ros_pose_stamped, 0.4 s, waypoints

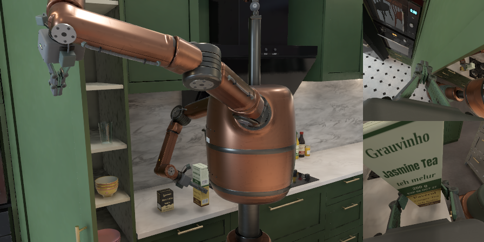R 221 -400 140, -68 -46 -57, -56 83 0, 83. L 617 519 803, 41 -58 -70, -76 -64 8, 0. Camera 236 1355 841, 5 -99 -16, -100 -4 -3
right_pose: {position: {x: 0.2209, y: -0.4003, z: 0.1398}, orientation: {x: 0.259, y: -0.848, z: 0.136, w: 0.441}}
right_gripper: {position: 0.0831}
left_pose: {position: {x: 0.6171, y: 0.5190, z: 0.8026}, orientation: {x: 0.842, y: -0.377, z: 0.333, w: 0.196}}
left_gripper: {position: 0.0000}

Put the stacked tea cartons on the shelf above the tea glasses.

right_pose: {position: {x: 0.3013, y: -0.3403, z: 0.1909}, orientation: {x: 0.464, y: -0.755, z: 0.241, w: 0.395}}
right_gripper: {position: 0.0787}
left_pose: {position: {x: 0.6171, y: 0.5199, z: 0.8023}, orientation: {x: 0.842, y: -0.376, z: 0.333, w: 0.196}}
left_gripper: {position: 0.0004}
